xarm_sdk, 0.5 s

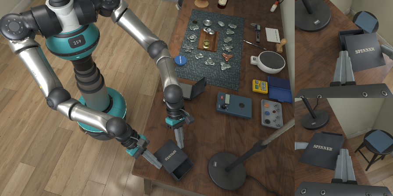R 640 65 66, 68 36 -64, 35 -92 -15, 0. L 618 185 67, 57 -11 -81, 8 -98 19, 0. Camera 796 -74 866, -46 27 -84, 50 87 0
right.set_servo_cartesian([639.9, 65.3, 66.4, -167.0, -48.8, 11.0])
right.set_gripper_position(0)
left.set_servo_cartesian([617.7, 185.2, 66.8, 166.8, -33.2, 11.8])
left.set_gripper_position(0)

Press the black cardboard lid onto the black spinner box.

right.set_servo_cartesian([651.6, 79.0, 61.3, -162.4, -51.6, 8.1])
right.set_gripper_position(16)
left.set_servo_cartesian([632.6, 181.1, 65.5, 168.4, -35.9, 9.8])
